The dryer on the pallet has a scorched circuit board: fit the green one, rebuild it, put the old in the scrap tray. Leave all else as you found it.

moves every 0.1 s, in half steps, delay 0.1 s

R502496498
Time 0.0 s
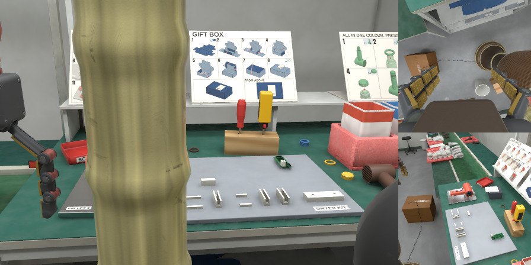C519 R437561347501600500599499488132e516435307

B502500500
B508498500
R502498498 B516496500
B523495500
B530494500
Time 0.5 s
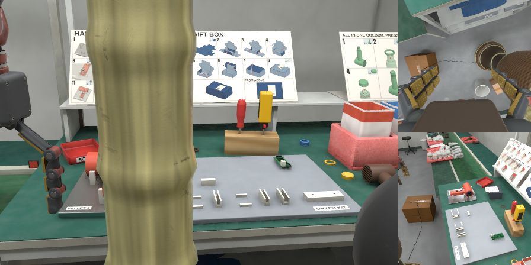C519 R439561351501600500599499488132e517435311

B536492500
B540491500
B543490500
B545490500
B545490501
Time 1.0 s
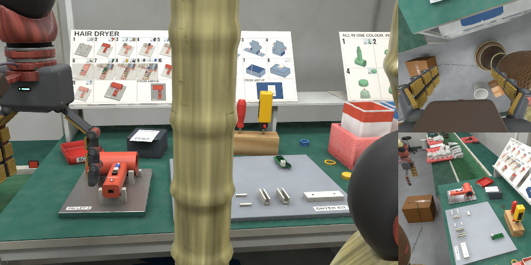C519 R446561371501600500599499488132e524435329

B543491501
B540492500
B535492500
B529493500
B523495500
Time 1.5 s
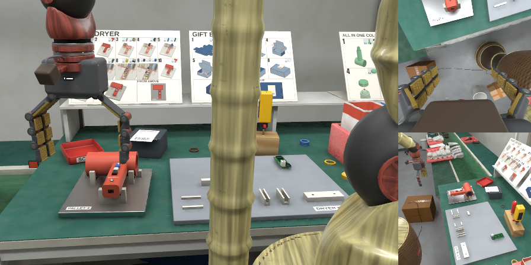C519 R453561392501600500599499488132e531435350

B515497500
B507499500
hold
hold
hold
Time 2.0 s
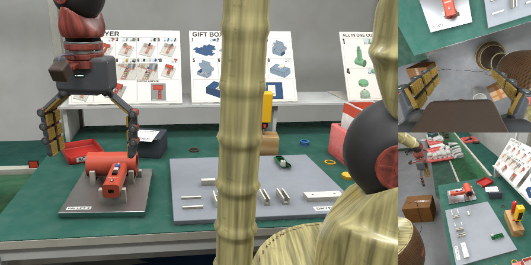C519 R455561396501600500599499488132e533435357

hold
hold
hold
hold
hold
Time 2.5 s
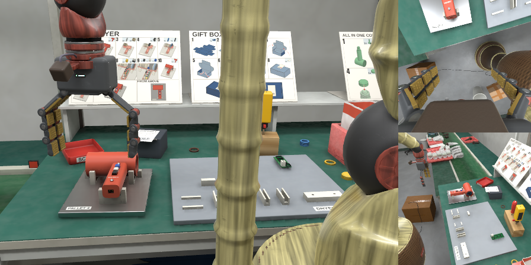C519 R455561397501600500599499488132e533435357

R513496510500504500460
R523494525500508500460
R536492544500514500460
R546492557500518500500
R557492569502522500500
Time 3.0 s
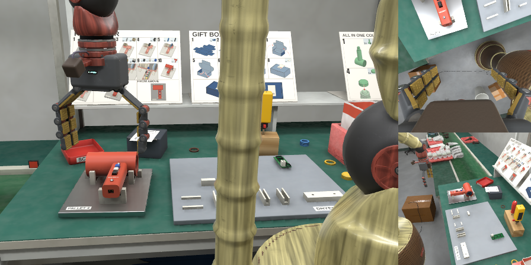C519 R460560404501600499598499480131e535435358

R564490578502524500460
R565488582502524498460
R566488586502526498460
R566490586502526498466
R569490585502526498500
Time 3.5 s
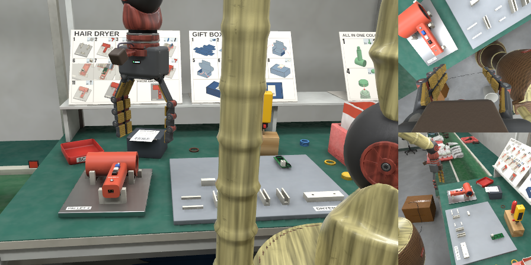C519 R477559426500600499591500459092e540434363

R567488584502526498500
R567488584502526498500
R566490586502526498500
R566490586502526498500
R569490585502526498500
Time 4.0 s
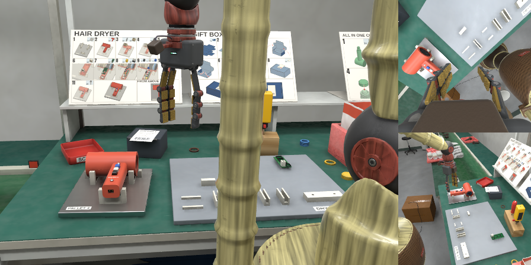C519 R494557449499600499578500438072e544435372

R569488585502526498500
R567488584502526498500
R566488586502526498500
R566490586502526498500
R567490584502526498500
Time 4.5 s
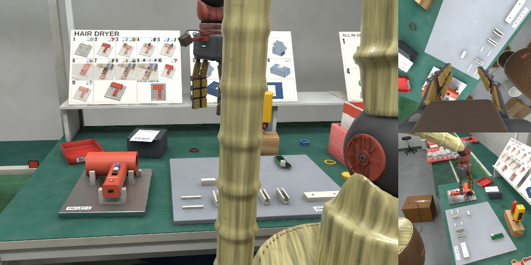C519 R512555472499600499561499421072e546439384

R567490584502526498500
R569490585502526498500
R568490587502526498500
R567490584502526498500
R567490584502526498500
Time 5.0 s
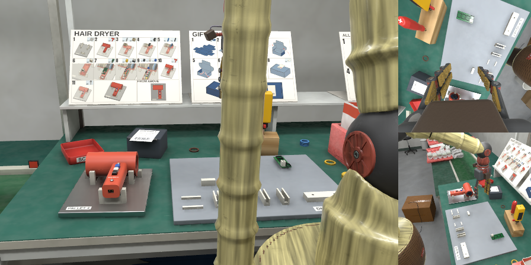C519 R529553496500600499540499408072e550445399

R567490584502526498500
R567490584502526500500
R567492584502526500500
R567496584502526498500
R567498584502526498500
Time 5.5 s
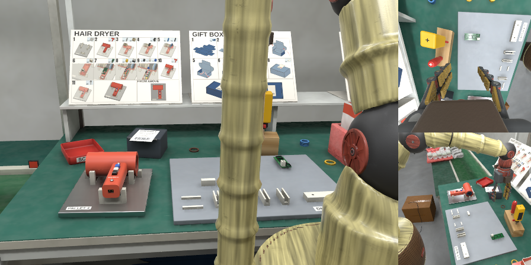C519 R547551519500600499516499401072e556456416

R563496580504524501500
R558496573504522501500
R550498560502520498500
R538500546502516498500
R522504527502510500500
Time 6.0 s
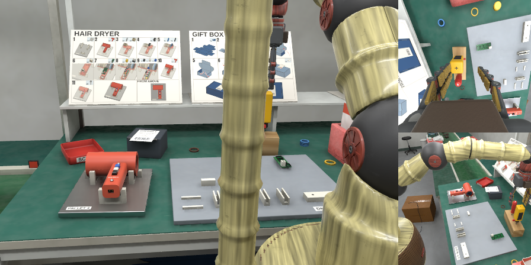C519 R562552539500600499495499400072e563473433

R510508512
hold
R503500496
hold
hold
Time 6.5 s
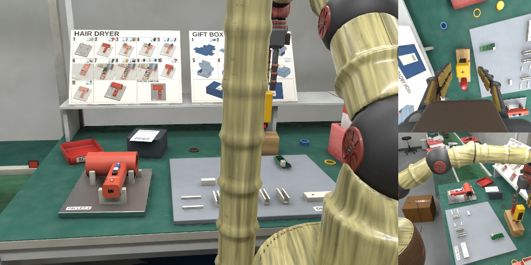C519 R564553542500600500492500400072e564478436

hold
hold
R503494494
R503492492
R503494492
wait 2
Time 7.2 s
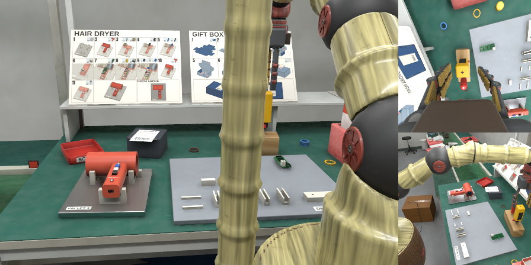C519 R564553542500600500493500400072e564477436

R503496496
hold
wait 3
R501498496
R494508501500500498500
R485520506
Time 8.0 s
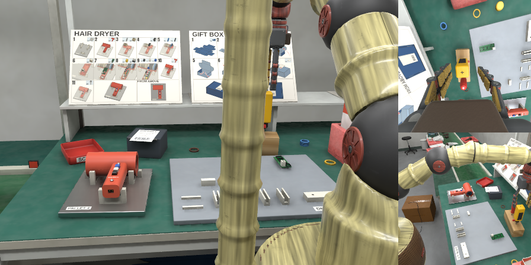C519 R564553542500600500492500400072e564477436

R483536508500500498500
R489550505
R498564500
R505570497
R505574495
